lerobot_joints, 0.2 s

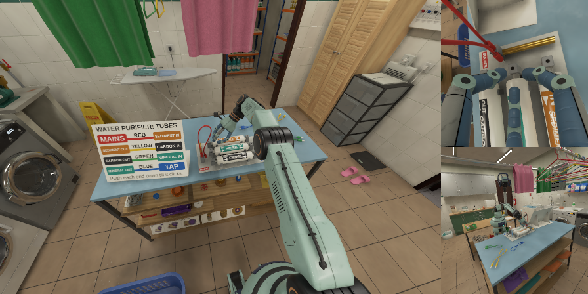R joints 6 66 33 40 89 32, 657 96 116, -13 65 -75, 68 -49 -54, 26, tips 0 -21 147, 18 11 147, -18 10 146. Torso joints 293. Base. Head -12 46. Camera 50 194 686, 68 -14 -72, -20 -98 0
{"j1.pos": 5.5, "j2.pos": 65.7, "j3.pos": 32.7, "j4.pos": 40.4, "j5.pos": 89.4, "j6.pos": 32.3, "grip.pos": 18, "thumb_x.pos": 0.0, "thumb_y.pos": -20.8, "thumb_z.pos": 146.7, "index_x.pos": 17.8, "index_y.pos": 10.8, "index_z.pos": 146.7, "middle_x.pos": -18.3, "middle_y.pos": 10.4, "middle_z.pos": 146.5, "t1.pos": 292.9, "forward.pos": 0.0, "left.pos": 0.0, "turn_left.pos": 0.0, "pan.pos": -11.5, "tilt.pos": 45.8}

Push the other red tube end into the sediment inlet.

{"j1.pos": 5.6, "j2.pos": 65.7, "j3.pos": 32.9, "j4.pos": 40.5, "j5.pos": 89.5, "j6.pos": 5.3, "grip.pos": 18, "thumb_x.pos": 0.0, "thumb_y.pos": -20.9, "thumb_z.pos": 146.7, "index_x.pos": 18.7, "index_y.pos": 10.7, "index_z.pos": 147.2, "middle_x.pos": -19.1, "middle_y.pos": 10.7, "middle_z.pos": 146.3, "t1.pos": 292.9, "forward.pos": 0.2, "left.pos": 0.0, "turn_left.pos": 0.0, "pan.pos": -11.5, "tilt.pos": 45.8}
